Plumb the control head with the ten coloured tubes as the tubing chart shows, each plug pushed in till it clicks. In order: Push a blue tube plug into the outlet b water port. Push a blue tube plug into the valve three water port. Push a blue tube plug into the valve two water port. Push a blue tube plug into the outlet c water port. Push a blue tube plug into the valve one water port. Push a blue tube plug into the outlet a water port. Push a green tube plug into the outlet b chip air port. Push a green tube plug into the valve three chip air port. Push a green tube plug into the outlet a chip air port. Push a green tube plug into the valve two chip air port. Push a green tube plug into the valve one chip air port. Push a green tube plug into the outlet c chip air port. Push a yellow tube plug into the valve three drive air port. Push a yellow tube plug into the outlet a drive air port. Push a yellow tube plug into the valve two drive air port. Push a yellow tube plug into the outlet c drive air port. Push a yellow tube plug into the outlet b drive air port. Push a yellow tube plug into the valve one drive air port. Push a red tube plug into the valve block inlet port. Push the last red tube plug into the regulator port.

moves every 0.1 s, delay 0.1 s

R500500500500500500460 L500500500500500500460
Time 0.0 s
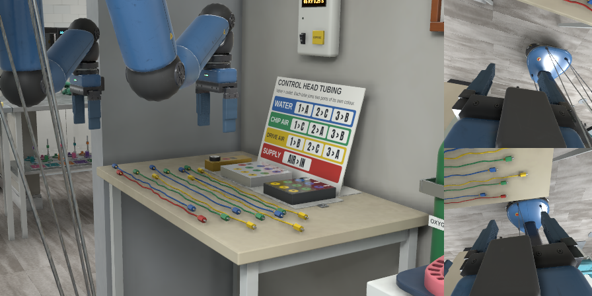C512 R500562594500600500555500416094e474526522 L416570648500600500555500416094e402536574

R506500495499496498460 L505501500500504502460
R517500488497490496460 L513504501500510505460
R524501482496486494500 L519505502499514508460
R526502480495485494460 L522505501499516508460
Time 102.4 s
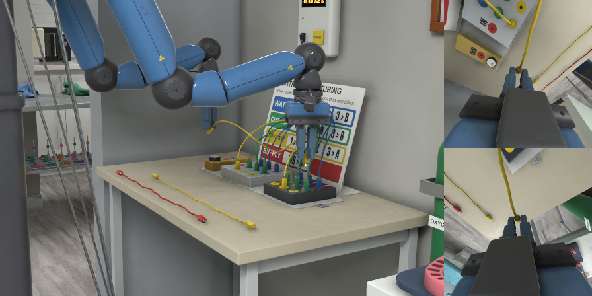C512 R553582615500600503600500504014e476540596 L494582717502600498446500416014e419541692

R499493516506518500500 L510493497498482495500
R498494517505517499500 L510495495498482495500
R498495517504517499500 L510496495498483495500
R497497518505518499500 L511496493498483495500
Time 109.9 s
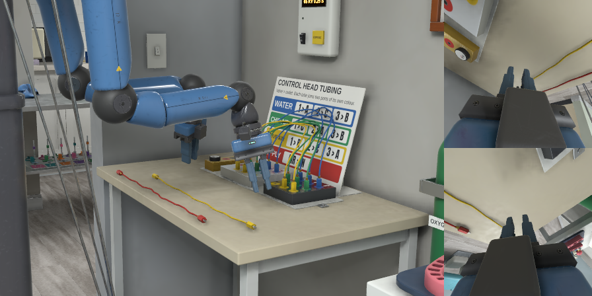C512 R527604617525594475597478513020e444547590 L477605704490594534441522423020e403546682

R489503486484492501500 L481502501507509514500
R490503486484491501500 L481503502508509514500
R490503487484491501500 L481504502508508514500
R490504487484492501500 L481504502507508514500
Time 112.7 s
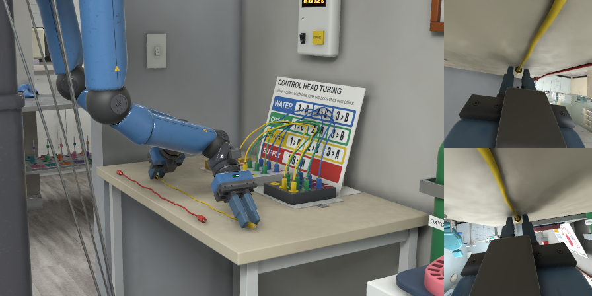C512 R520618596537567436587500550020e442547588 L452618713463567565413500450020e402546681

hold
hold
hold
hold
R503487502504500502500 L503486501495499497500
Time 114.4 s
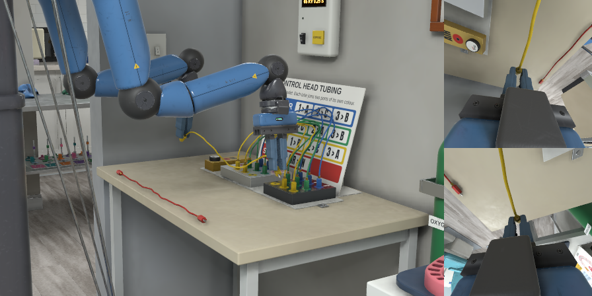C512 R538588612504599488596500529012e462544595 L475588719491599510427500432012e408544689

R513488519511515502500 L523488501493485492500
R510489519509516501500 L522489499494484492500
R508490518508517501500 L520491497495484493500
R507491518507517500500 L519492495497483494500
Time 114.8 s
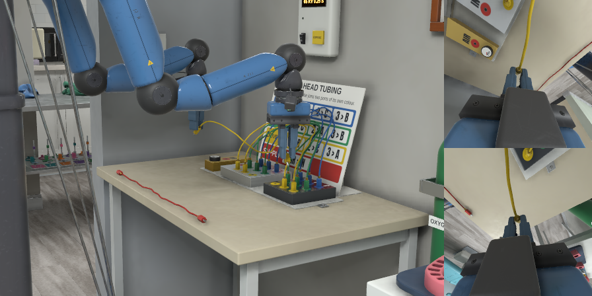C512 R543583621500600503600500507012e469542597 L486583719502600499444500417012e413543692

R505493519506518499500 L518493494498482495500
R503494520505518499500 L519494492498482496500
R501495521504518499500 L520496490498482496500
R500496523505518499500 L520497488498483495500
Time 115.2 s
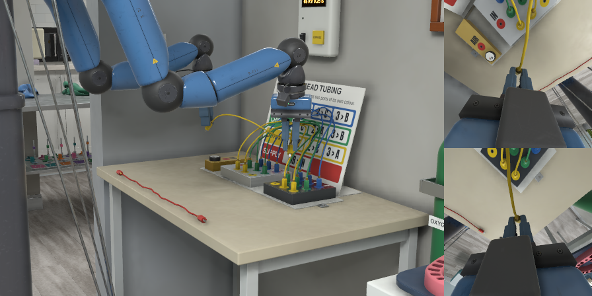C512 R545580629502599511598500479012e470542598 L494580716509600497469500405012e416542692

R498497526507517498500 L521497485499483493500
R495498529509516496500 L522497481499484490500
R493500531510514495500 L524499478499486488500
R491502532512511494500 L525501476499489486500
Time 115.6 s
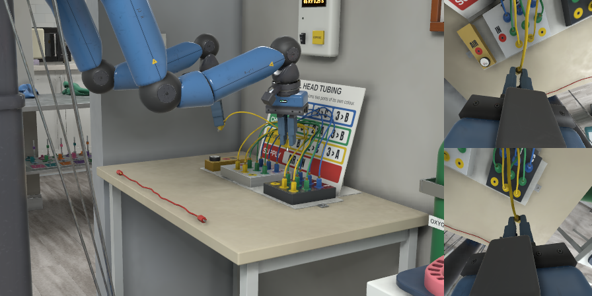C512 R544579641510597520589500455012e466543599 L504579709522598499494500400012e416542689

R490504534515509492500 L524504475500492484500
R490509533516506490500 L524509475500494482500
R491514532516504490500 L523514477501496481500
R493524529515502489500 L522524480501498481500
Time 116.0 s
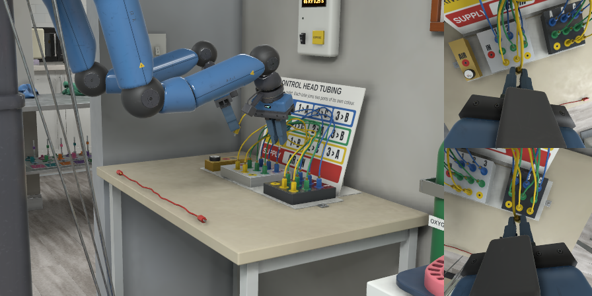C512 R540582656525589538583500444012e455546596 L515582698545589503507500400012e410544685

R496534525514501490500 L520533484501499482500
R499540518511501492500 L515539491501499486500
R502540510507501494500 L510541497501500491500
R502535504504500497500 L505535499501500495500
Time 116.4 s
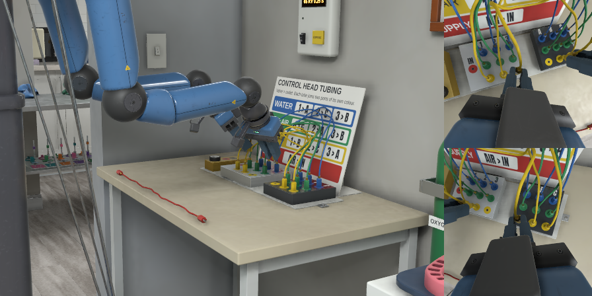C512 R539597666537577553582500442012e449546593 L523597693564577505509499400012e407545683

R501525501 L502525500
R501513500 L500513501
R500504500500500499500 L499504501
hold
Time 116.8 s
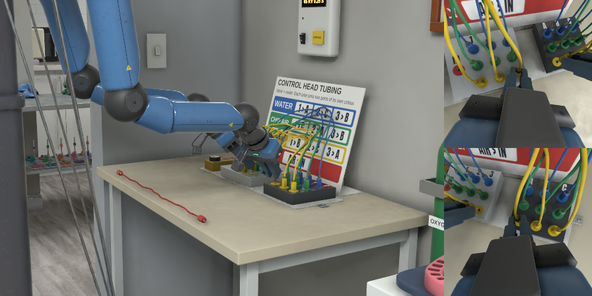C512 R539606667538574555582501442012e450546593 L524606693566575506509500400012e408545683

R499500499
hold
hold
hold
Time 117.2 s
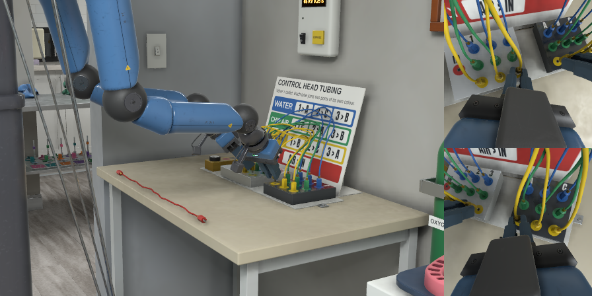C512 R539606667539574555582500442012e450546593 L524606693566575506509500400012e408545683

R500502500 L500502500
R500504500 L500504500500501499500
R500505500 L500505500
R500506500 L500506501500500500500
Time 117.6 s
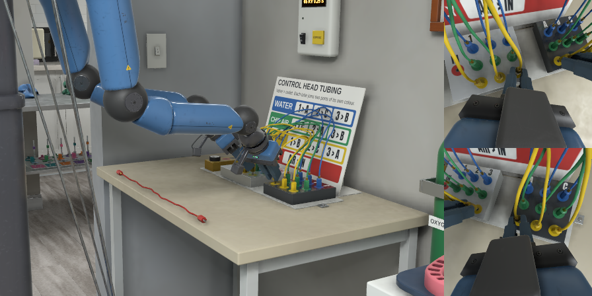C512 R539607667539574555582500442012e450546593 L524608693567574505508500400012e408545683

R500507499 L500508500
R500510499 L500510500
R500512500 L501512500
R500514500 L501514501
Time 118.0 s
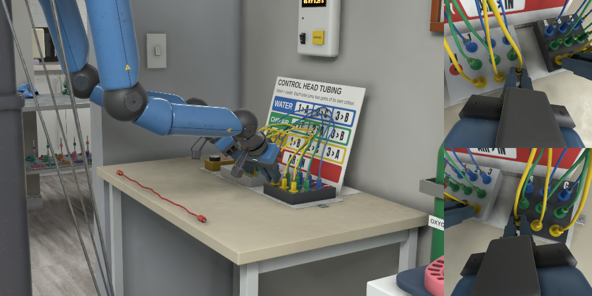C512 R539609667540573556582500442012e451546594 L524609693568573506508500400012e408544683

R500515500 L501515501
R500513500 L501513501
L500513500
L500512500
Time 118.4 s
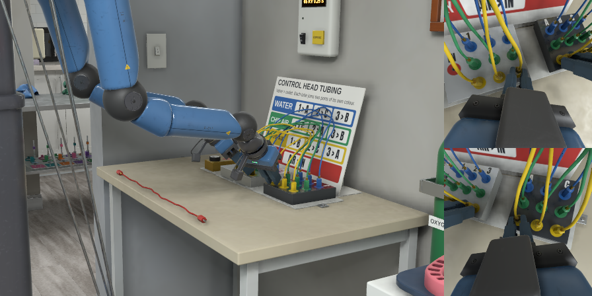C512 R539610667540572556581500442012e451546594 L524610693569572506508500400012e409544683

R500509499498499503500 L500509500
R500505499 L500505500
R500502500 L500502500
R500499500 L500499500
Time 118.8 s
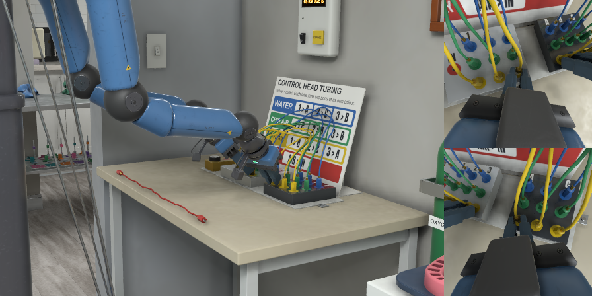C512 R539610667538573556582501443012e451546594 L524610693567574505508500400012e408545683

hold
hold
hold
L500499500
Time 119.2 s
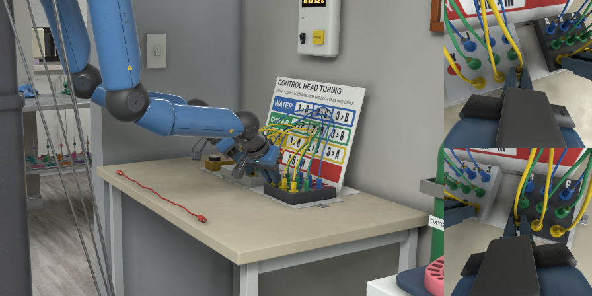C512 R539610667538574555582501443012e451546594 L524610693566575505508500400012e408545683

L500500500
R500501499 L500501500
R500502499500500500514 L500502500500500500514
hold
hold
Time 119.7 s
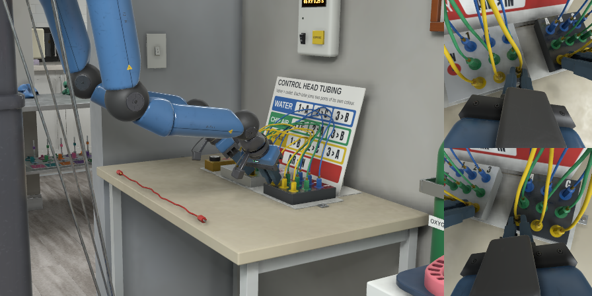C512 R539610667538574556582501443013e451546594 L524610693567574505508500400012e409544683

hold
hold
hold
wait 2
R495498492 L491498499
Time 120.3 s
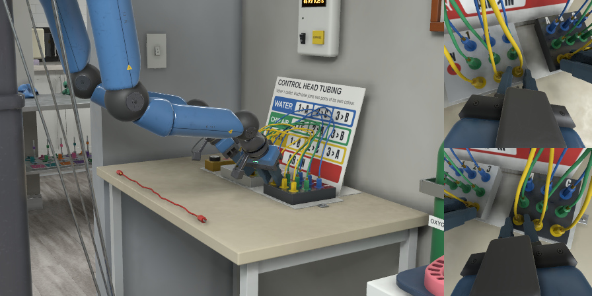C512 R539610667538574555582501443025e451546594 L524610693566575505508500400026e409544683

R489494484499500500495 L481494499500500501494
R486491482495498500500 L474491500503503504500
R486491483490495500500 L470490502505506509500
R486493484486492500500 L469492505506508512500
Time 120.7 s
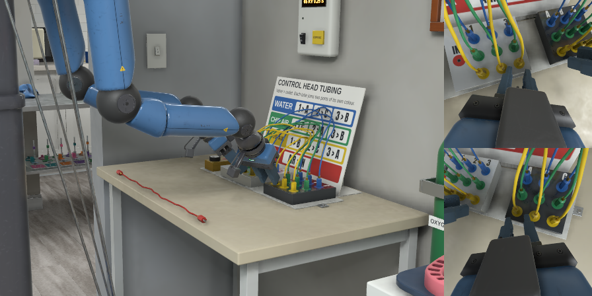C512 R535607660537577552583498445020e445547590 L515608693563578506505503400020e399546683

R485495485484491501500 L470495507507508514500
R485497485484492501500 L471497508508508514500
R485497484484492501500 L470498508508508514500
R484497484484491501500 L469497508508509515500
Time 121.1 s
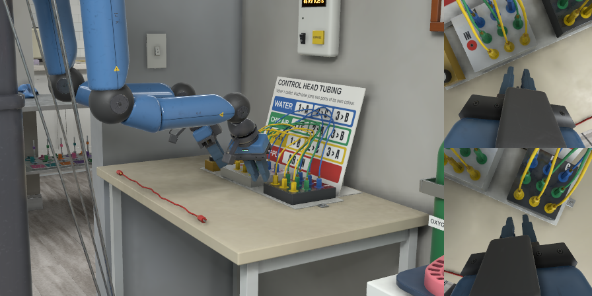C512 R528605653530588537590487458020e442547589 L501605696547588508491514401020e394547682

R483497484484491501500 L469497509507509515500
R483498484484491501500 L469498509507508514500
R483499485484491501500 L469500509508508514500
R484499485483491501500 L470500510508509515500
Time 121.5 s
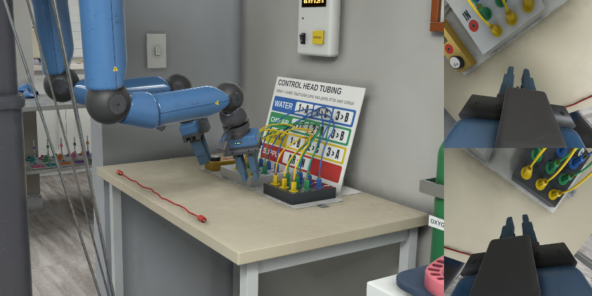C512 R521604646525595518595480475020e441547588 L488604699528595513475521405020e391547682

R484500485483492501500 L470500510508508515500
R484500485484492501500 L470500510508508515500
R483500484484491501500 L470500509507509515500
R483500484484491501500 L470500509507508514500
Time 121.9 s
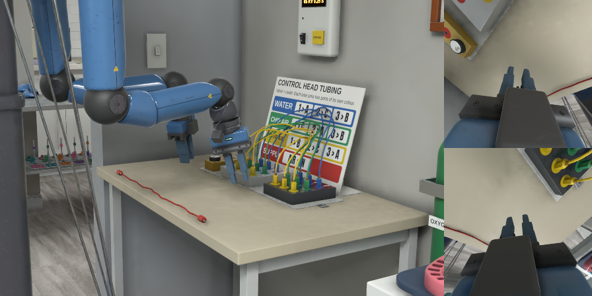C512 R513604639523597497597476493020e440547587 L474604704509597522457524413020e389547682

R483501485484491501500 L469501510508508514500
R483502485484491501500 L469502510508508514500
R483502485484492501500 L470502510507508514500
R483502485484492500500 L470503510507509515500
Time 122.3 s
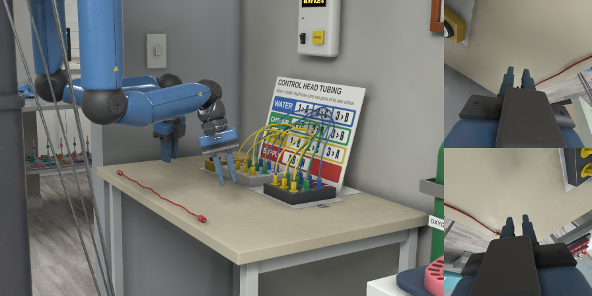C512 R506604632524594477597478512020e439547585 L461605708492594533442522422020e385547681

R483503485484491500500 L470503510508509515500
R483504485484491501500 L470503510508508514500
R483504485484492501500 L470504510508508514500
R483504485484492501500 L470505510507508514500
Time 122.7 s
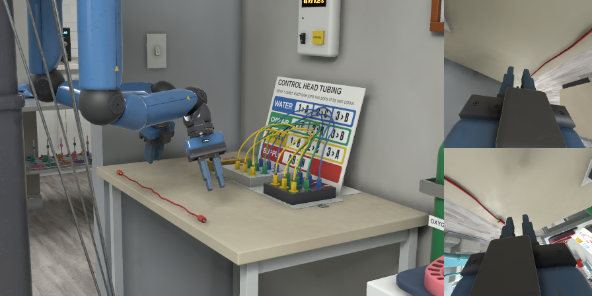C512 R498606626528586458594484530020e439547583 L447606712477586545428516433020e381547681

R483505486484491501500 L470505510507508514500
R483507486484491501500 L470506510508508514500
R484508486485492501500 L471507510508508514500
R487508488488494501500 L475507508506507511500
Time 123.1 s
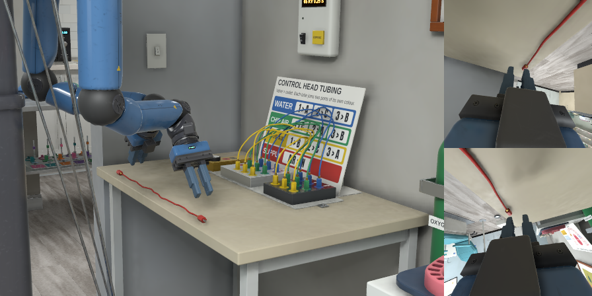C512 R491608619534574442589494545020e439547582 L434609717466574558418507444020e376546682

R490507491491496501500 L481506506504505508500
R494504495495497500500 L489504504502503505500
R498501498498499500500
L500501500
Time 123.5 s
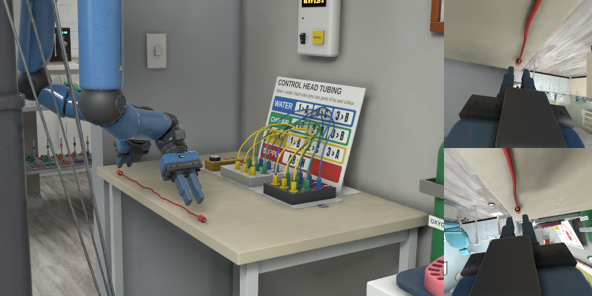C512 R487611616538567436586500551020e439547582 L427611719463567564414500450020e373546682

hold
hold
hold
R505508492500502500500 L495508507
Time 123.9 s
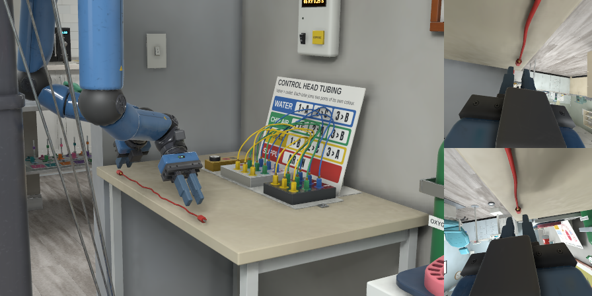C512 R487611616537567436586500550020e439547582 L427611719463567564414500450020e373546682

R511516484500503500500 L491515514
R510517484500503500500 L492515514
R507513488 L495512511
R504507494 L497507506
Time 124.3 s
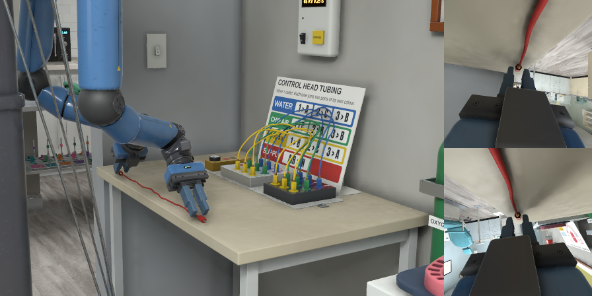C512 R491617609535567434588500547020e439547582 L424618725463567564414500449020e373546680

hold
hold
R499499500500500500480 L500499500501500500480
hold
R500500500 L500500500
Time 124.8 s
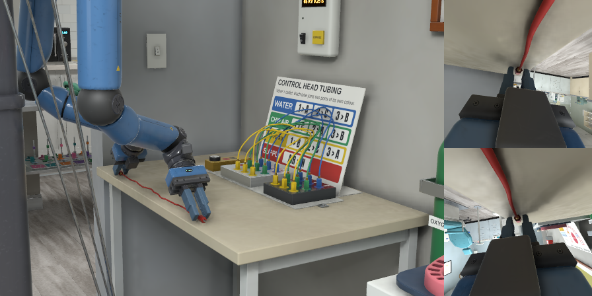C512 R491618609535567434588500547020e438547582 L423618725463567565414501450020e373546680

hold
hold
hold
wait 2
R503488504504500502500 L503488503496500498500
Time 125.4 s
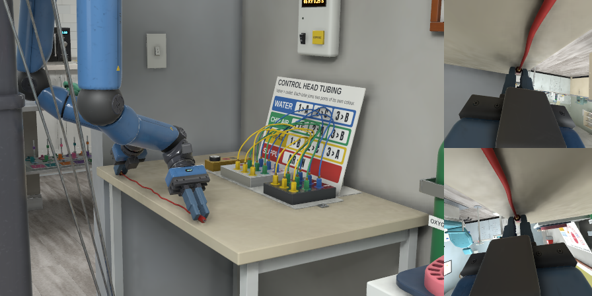C512 R491618609535567434588500547014e438547582 L423618725463567565414501450014e373546680

R507476509509501504500 L507475507491500496500
R510470514512502506500 L511469512488500494500
R513469519514502507500 L515469515487499492500
R517471523515503507500 L520472517486498491500
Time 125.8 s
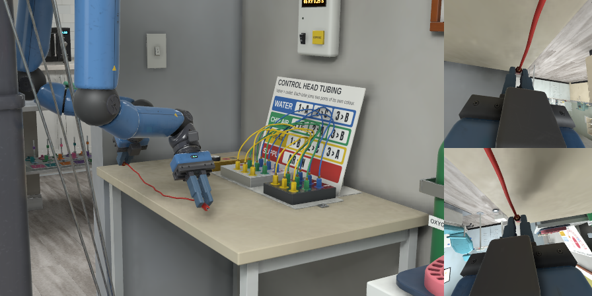C512 R495607614528578445589500545014e436546580 L427607729468578554414500449014e371545676

R519475525515505507500 L522476519486499492500
R519478526515506507500 L523478520486499492500
R519480527515506507500 L523480520486498491500
R519482528515507506500 L523481519487497491500
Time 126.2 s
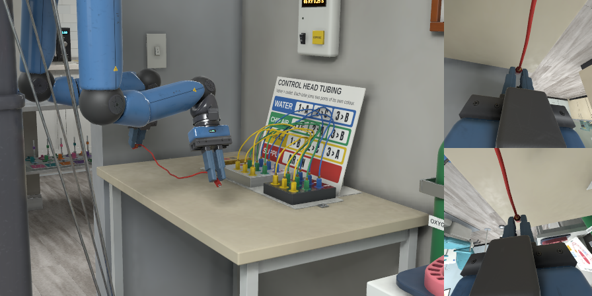C512 R503597625515592463592500538014e442547588 L437597737479592534415500447014e382547678

R518483528515508505500 L523483519488497492500
R518484528514510504500 L523485518488497492500
R517486529513511504500 L523486517488497492500
R516487529513512503500 L523487516490496493500
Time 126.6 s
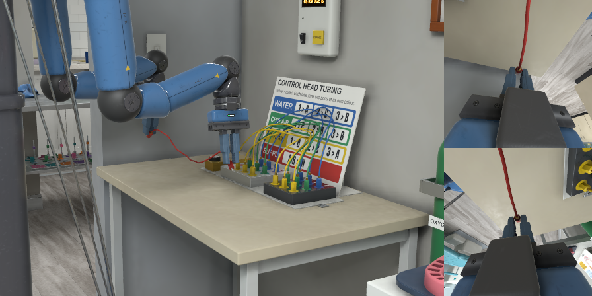C512 R511589638505598483597500525014e451546596 L447590746490598515418500443014e395546687

R515488529512514502500 L523488514491495493500
R513490528510515501500 L521490512492495494500
R510491526508516500500 L519491510494495495500
R508491525507516500500 L518492508495495495500
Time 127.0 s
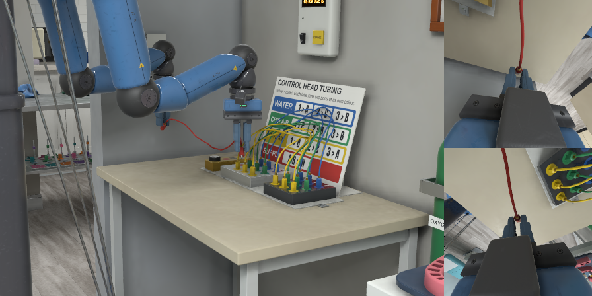C512 R517585650500600499600500504014e458544602 L457585752499600501422500438014e403544697

R507492525506516500500 L517493507496494496500
R506493525505517499500 L517494505496494497500
R505495524504518499500 L517495504497495497500
R504496524504518499500 L516495502498495497500
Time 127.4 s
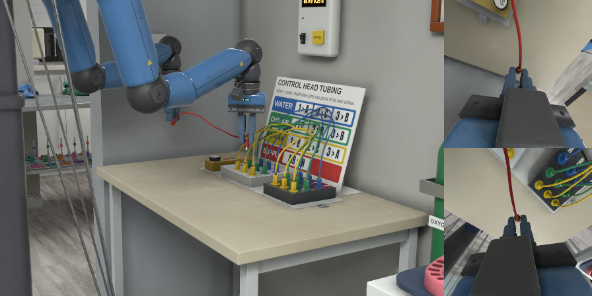C512 R520581661502600507598500478014e462543606 L465582754505600495428500431014e408542702

R502496525504517499500 L516496501498494497500
R501496527504517498500 L517497500497494497500
R500497528504517498500 L518497498497494496500
R499497532505517497500 L520498496496494495500
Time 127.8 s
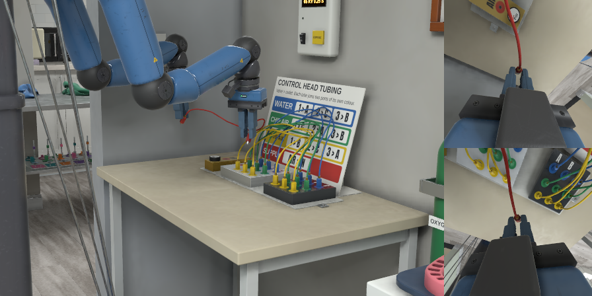C512 R521580673506599512588500453014e464541611 L472581755510599492434500425014e412540705

R497498535506516496500 L522498495495495494500
R496499540508515494500 L524499494494496493500
R495501543509513492500 L526500492493496491500
R494503546510510490500 L528502491492496489500
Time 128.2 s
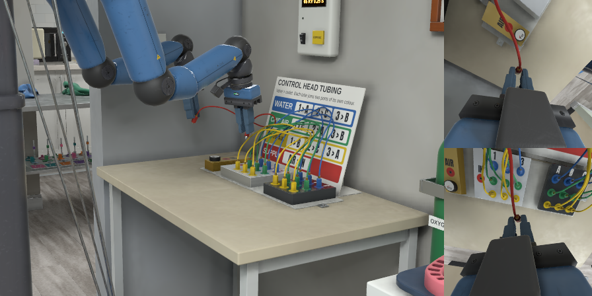C512 R520580690517597518574500433014e462540617 L483581752520597485440500420014e415539707

R493505548512508489500 L528504490491497487500
R493509547512506488500 L528508490490498485500
R495514544512504487500 L527514492490498485500
R497523540512502486500 L526523494491499486500
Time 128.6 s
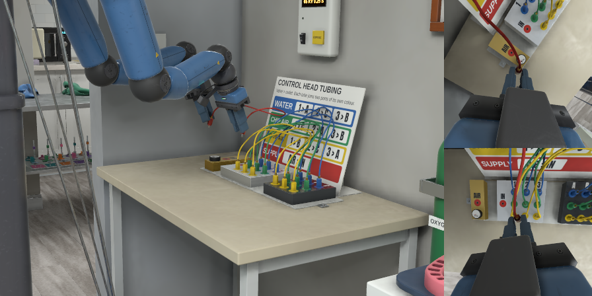C512 R517583710535588531566500424014e459538622 L495584748539588473443500418014e416538709

R499532534511501487500 L523531496492500487500
R501537523508500491500 L517536499494500489500
R503537513505500494500 L511537501496499493500
R502531506503500496500 L505531501498499496500
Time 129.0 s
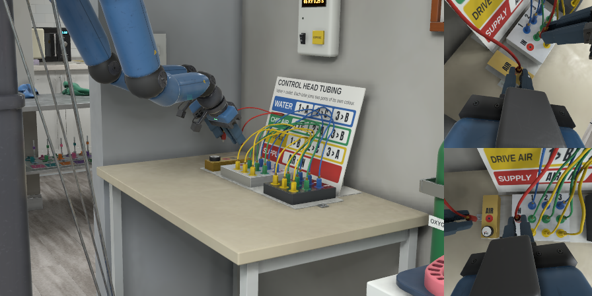C512 R517597723549577541564500423014e458536628 L504598747553576463443500418014e419535713

R500523501 L502523501
R500512499 L500512501
L499503500
L499501500
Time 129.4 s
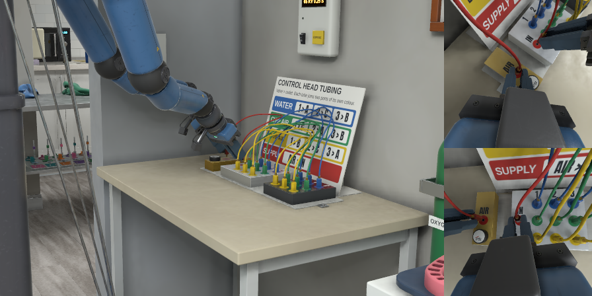C512 R517606725551575543564500423014e459535630 L506606747555574463444500417014e421534715

hold
hold
hold
R501502500 L499501499
